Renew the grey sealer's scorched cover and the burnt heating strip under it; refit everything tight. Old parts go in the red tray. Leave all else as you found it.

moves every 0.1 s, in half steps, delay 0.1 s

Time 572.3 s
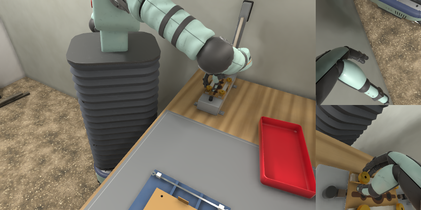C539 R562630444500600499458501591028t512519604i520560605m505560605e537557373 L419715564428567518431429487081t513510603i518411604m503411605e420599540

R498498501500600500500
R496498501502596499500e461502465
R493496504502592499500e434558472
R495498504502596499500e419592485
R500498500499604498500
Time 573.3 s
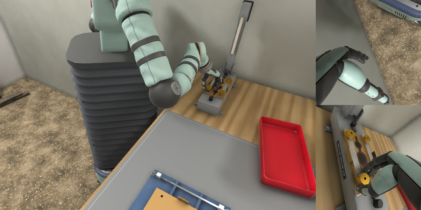C539 R562630444499600501600501507028t513519604i520560605m505560605e508586371 L419715564428567518431429487081t513510603i518411604m503411605e420599540

R498498501496588499500
R498498501496564499500
R498498501497534499500
hold
R499498498498502501500
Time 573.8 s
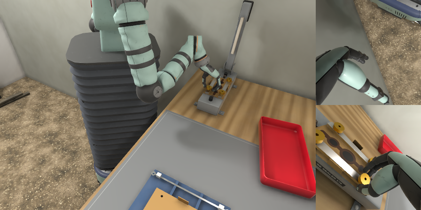C539 R562630444500600501586501450028t513519604i520560605m505560605e496604399 L419715564428567518431429488081t513510603i518411604m503411605e420599540

hold
hold
R500498500500498500500t500503500i500495500m500496500
R500498500500496500500t500504500i500494500m500495500
R500498500500492500500t500504500m500495500
R500498500500490500500t500499500i500499500m500499500
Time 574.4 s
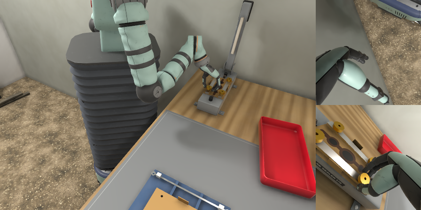C539 R562630444499600500587501451023t513521604i520556606m505557605e496604399 L419715564428567518431429487081t513510603i518411604m503411605e420599540

R500498500500484500500t502520494i498490497m500491496e515488468
R502498499500474500500t505537482i497480492m499482491
R501498497500458500500t506544473i496476488m499478487
R501498497500440500500t505540477i496479490m500482490
R502496499502420499500t504537480i495480491m501483491
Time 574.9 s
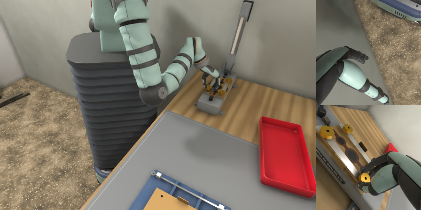C539 R562630444500600500596500471015t514525604i521552605m504552604e500600388 L419715564428567518431429487081t513510603i518411604m503411605e420599540

R502496499503402501500t503532485i495484494m502486494e556396389
R505496496500394500500t500525489i493492497m505489495
R505498496501392502500t498516494i494497499m504490496
R505498496501392502500t496509497i496497499m502491497
R504498494503394501500t495506498i498498499m501493497
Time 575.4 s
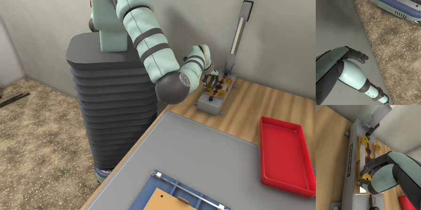C539 R561630445499600499582501557012t517527603i521549604m505556605e514574364 L419715564428567518431429487081t513510603i518411604m503411605e421599540

R506498494502400499500t494503499i499500500m500495498
R510496492502406499500t494502500i500502501m500496499e574416520
R512496492500404500500t494504499i499500500m499493498
R511496496500398500500t494509497i499496499m499490497
R505498503503394501500t497511496i498491497m499489496
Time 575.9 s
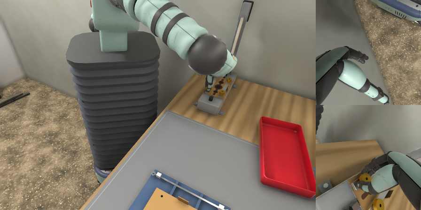C539 R561630443500600499502501600018t513525604i521554606m506557606e532553365 L419715564428567518431429487081t513510603i518411604m503411605e421599540

R503498501503392501500t499511497m500491496
R502496499501392502500
R503496501500392500500t501515496i498490497m500490496
R503496501500392500500t501516495
R501496502500392500500e543494578
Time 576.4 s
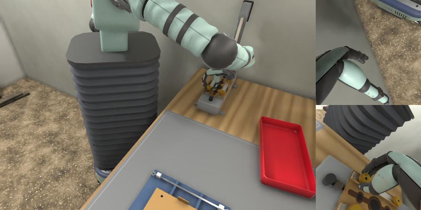C539 R562630444500600500417500556017t511525604i520554605m506555605e543557381 L419715564428567518431429487081t513510603i518411604m503411605e421599540

R501496502500404500500t501515495
R501496502499422498500t502514495i499491497m499491496
R501496502499450498500t502513496
Ri499492497
R500496500t501515495i498491497m500490496
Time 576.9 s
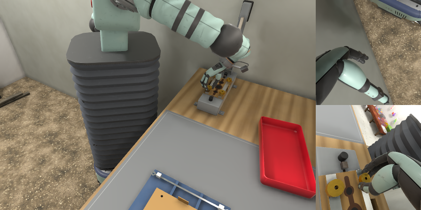C539 R562630444500600500402500482017t512525604i521553605m505555605e550556395 L419715564428567518431429487081t513510603i518411604m503411605e421599540

Rt501517495i498490497
Rt501516495
R500496500500504500500t501507498i499496499m500495498
R500496500500512500500t500499500i500500499m499500500
R500496500500532500500t500499500i500501500m500501500
R500498500500552500500t500498500i500502500m500501500
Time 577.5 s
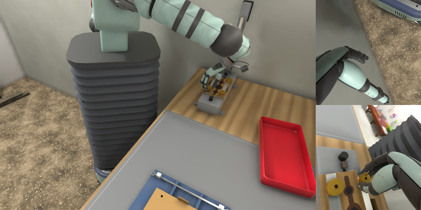C539 R562630444500600500401500485018t512524604i521554605m505555606e550556395 L419715564428567518431429487081t513510603i518411604m503411605e421599540

R498498501500574500500t500498500i500502500m500502500
R498498501500596500500t500497500i500502500m500503500
R499496498500606500500i500502500
R499496498500608500500e455492422
R497498499502610499500
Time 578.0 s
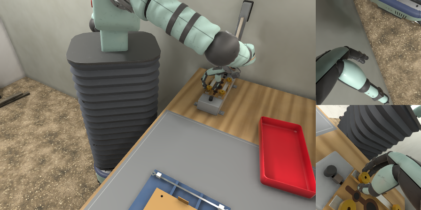C539 R562630444500600499417500556025t512521604i521558605m505559606e543557381 L419715564428567518431429487081t513510603i518411604m503411605e421599540

R497498499502610499500t501499500i499501500m500500499
R497498499500604500500
R498498501500596500500m501500500
R497498503502592499500e470492468
R495498504502588499500e444542470
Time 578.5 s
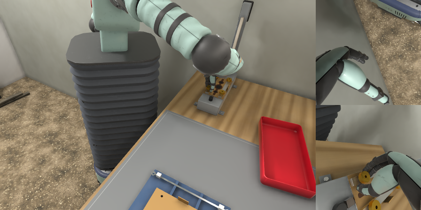C539 R562630443499600499502501600027t512520604i520559605m505560605e532552365 L419715564428567518431429487081t513510603i518411604m503411605e420599540

R497496503502588499500e425582478
R500496500499598498500
R500498500499608498500
R502496499499612496500
R502498499497610497500
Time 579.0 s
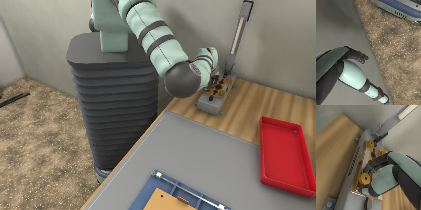C539 R561630444498600501580501560027t513520604i520559605m506560606e516572363 L419715564428567518431429487081t513510603i518411604m503411605e420599540

R502498499497610499500
R500498500497608499500
R498498501496594499500
R498498501496574501500
R496500501496542501500
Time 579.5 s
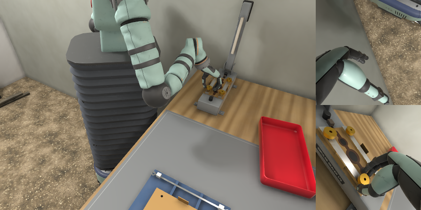C539 R562630444500600501594501467028t512519604i520559605m506560606e501600389 L419715564428567518431429487081t513510603i518411604m503411605e420599540

hold
R499500498498502501500
hold
Rt500501501i500497500m500497500
Rt500504501i500494500m500494500
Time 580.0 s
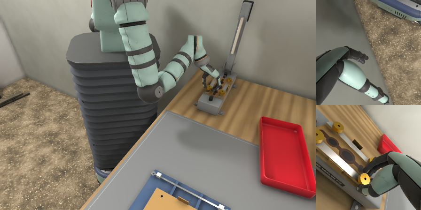C539 R562630444499600500586501449028t512519604i520559605m506560606e497604398 L419715564428567518431429487081t513510603i518411604m503411605e420599540

R500498500500496500500t500504500
R500498500500494500500t500502500i500499500m500499500e509492484
R500498500500490500500t501511497i499495498m500496498
R500498500500484500500t502522492i498490496m499490495
R502498499500476500500t504532486i498484494m499485493
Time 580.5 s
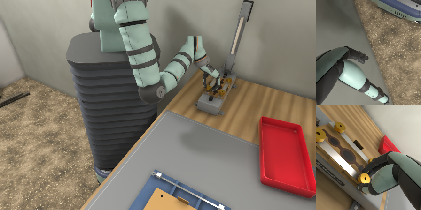C539 R562630444500600500588500453020t513522605i520555605m506555605e498603396 L419715564428567518431429487081t513510603i518411604m503411605e421599540

R502496499500460500500t504532485i498484494m499485493
R501496497500442500500t504532485i498484494
R502496499502420499500t503531486i497486495e551418393
R502496499503402501500t502527489i497487496m500488495
R502496499501394502500t501523491i498490497m500491496
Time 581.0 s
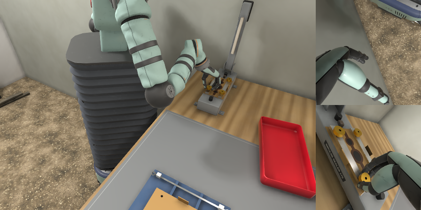C539 R562630444500600500600500498016t513524604i520553605m505553604e506591377 L419715564428567518431429487081t513510603i518411604m503411605e421599540

R502496499501392502500t500519493i499492497m500493497
R500498500503392501500t499515495i499493498m500494498
R500498500503392501500t499512496i499494498m500495498
R500496500503400501500e578394501
R504496499503408501500t501515495i499492498m500492497
